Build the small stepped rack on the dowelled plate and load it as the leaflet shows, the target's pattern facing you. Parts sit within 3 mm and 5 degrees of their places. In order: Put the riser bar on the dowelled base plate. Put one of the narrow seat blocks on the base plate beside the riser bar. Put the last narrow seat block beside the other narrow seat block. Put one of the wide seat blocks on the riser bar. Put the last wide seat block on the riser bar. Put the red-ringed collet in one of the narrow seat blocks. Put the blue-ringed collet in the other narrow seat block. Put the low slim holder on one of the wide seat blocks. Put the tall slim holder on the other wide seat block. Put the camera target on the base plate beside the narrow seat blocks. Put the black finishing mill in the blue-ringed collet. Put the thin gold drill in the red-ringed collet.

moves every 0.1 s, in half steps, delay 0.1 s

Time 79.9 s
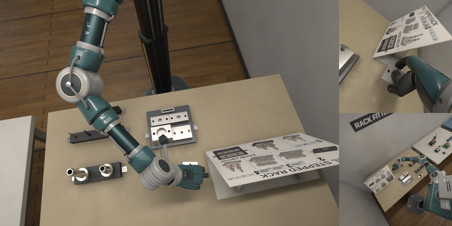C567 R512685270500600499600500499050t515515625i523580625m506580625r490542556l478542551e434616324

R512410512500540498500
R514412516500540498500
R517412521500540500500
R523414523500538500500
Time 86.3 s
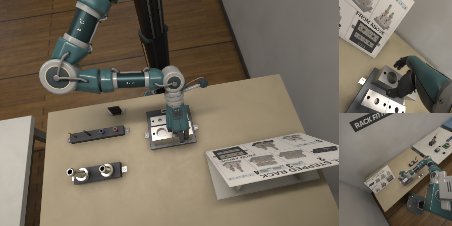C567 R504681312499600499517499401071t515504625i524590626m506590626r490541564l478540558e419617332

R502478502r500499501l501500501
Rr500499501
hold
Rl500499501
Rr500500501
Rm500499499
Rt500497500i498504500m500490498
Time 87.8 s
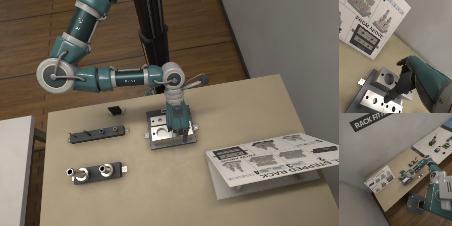C567 R504678312499600499517499401071t515488623i516604624m506543575r490540566l479539560e419615331

R505490491500510502500t500514501i499489501
R511484479497518506500t500514501i500488500
R516480472497528508500i500492499e545518484
R519478468497536510500i500492500
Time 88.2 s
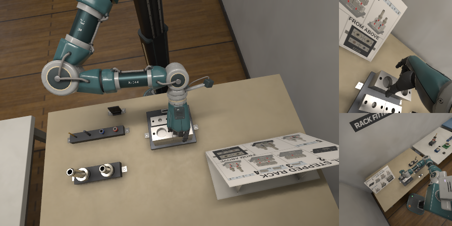C567 R506676309497600499508499400049t515503627i515591625m506544574r490540566l479539560e421617331

R519476466496538512500t500502498i500488500
R516476470499534510500t500508500i500488500
R514478474499526508500t500512500i500490500
R508486483499516506500t500511500
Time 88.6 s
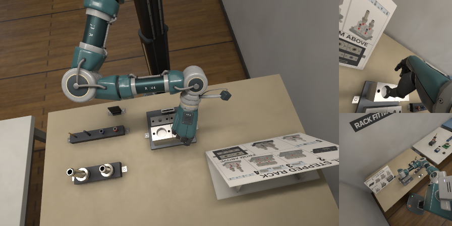C567 R509671302491600499483497401037t515509625i515578625m506544574r490540566l479539560e433622327

R505492495t500501500i500497500
R502496500500502500500t501511498i502485497m500500498r500500498l500501498
R500498502t500502500i500499500m500500501r500499500l501500500
Rt500502500i499500500m500500501r500499500
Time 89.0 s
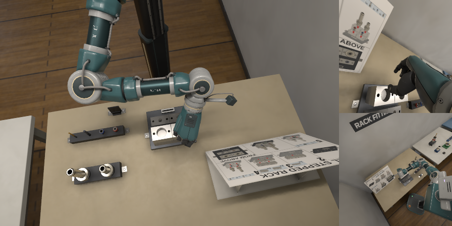C567 R510670300489599500478497402021t515520624i516567624m506544573r490540565l478539559e437623327

Ri499507501m500500501r500500501l500500501
hold
Ri500503500 B499501497
B496501488
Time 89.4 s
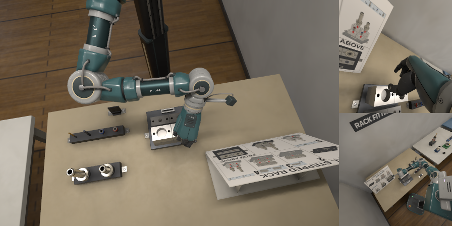C567 R510670300489599500478497402025t515519624i515573625m506543574r490540566l479539560e437623327

B491502474
B486503458
B482505444
B479507433
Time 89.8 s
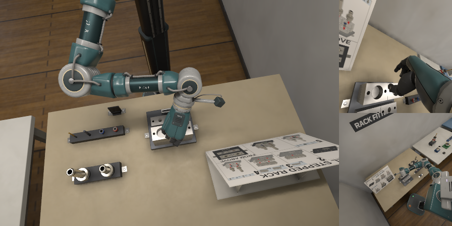C567 R497670302489599501470497405025t515519624i515574625m506543574r490540566l478539560e429623333

B476507426
B475508422
B475508422
B476508424
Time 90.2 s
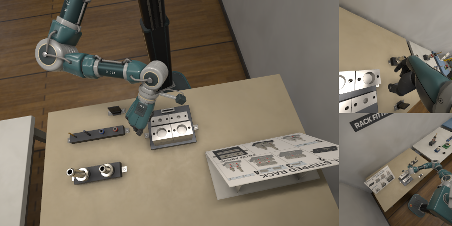C567 R466670312489599503451497413025t515519624i515574625m506543574r490540566l478539560e407623354

B478507429
B480506437
B484504449
B488503463
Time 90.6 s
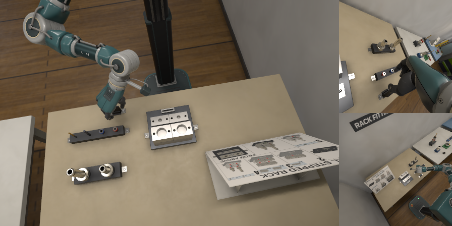C567 R440670326490599505435497424025t515519624i515574625m506543574r490540566l478539560e390623380

B493502478
hold
hold
hold
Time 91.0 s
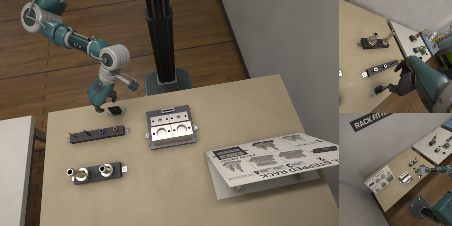C567 R433670331490599505431497427025t515519624i515574625m506543574r490540566l478539560e385623391

hold
hold
R486508496500506502500
R474522484502514502500
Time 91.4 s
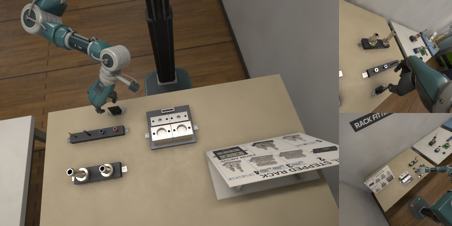C567 R433670331490599505431497427025t515519624i515574625m506543574r490540566l478539560e385623390

R468542467503524505500
R474556456505532507500
R497564449507538509500
R521564452507538509500
